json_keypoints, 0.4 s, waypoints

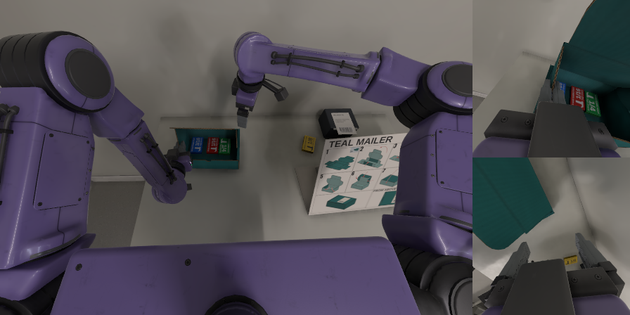R 526 -53 237, 16 0 -99, 93 -33 15, 94. L 481 187 111, 93 5 -37, 8 -99 6, 6. Base. Head -2 61. Camera 115 -3 675, 48 -2 -88, -4 -100 0
{"right": {"points": [506.3, -53.5, 354.9, 473.3, -34.4, 227.7, 578.9, -72.2, 245.3]}, "left": {"points": [369.8, 181.2, 156.0, 482.0, 174.3, 112.0, 479.8, 200.6, 110.3]}, "base": [0.0, 0.0, 0.000], "head": [-0.038, 1.069]}

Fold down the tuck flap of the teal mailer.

{"right": {"points": [555.6, 64.6, 367.0, 485.7, 67.0, 254.2, 598.4, 62.3, 241.4]}, "left": {"points": [370.4, 181.7, 155.4, 482.3, 178.1, 111.1, 480.6, 198.0, 109.8]}, "base": [0.6, 0.0, 0.000], "head": [-0.035, 1.068]}
